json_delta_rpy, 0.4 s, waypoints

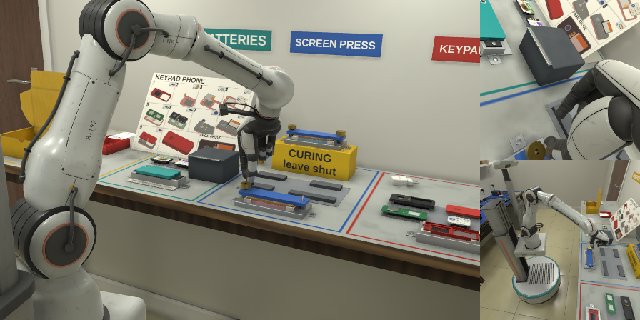R 625 -209 60, -1 0 -100, 91 42 0, 17, tips 21 41 176, 22 97 178, 9 62 105, -14 57 94, -30 56 84. Base. Camera -551 -468 463, 93 22 -29, 24 -97 2

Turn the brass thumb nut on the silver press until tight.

{"arm": {"position": {"x": -37.3, "y": 12.8, "z": -0.2}, "rotation": {"roll": 0.0, "pitch": -0.4, "yaw": 0.0}, "grip": 0.17, "thumb": {"thumb_x": -1.1, "thumb_y": -6.3, "thumb_z": 0.5}, "index": {"index_x": -0.3, "index_y": -1.2, "index_z": 0.0}, "middle": {"middle_x": -0.1, "middle_y": 0.0, "middle_z": 0.1}, "ring": {"ring_x": -0.1, "ring_y": 0.8, "ring_z": -0.6}, "little": {"little_x": 0.5, "little_y": 0.4, "little_z": -0.6}}, "base": {"forward": 0.1, "left": 0.0, "turn_left": 0.0}}
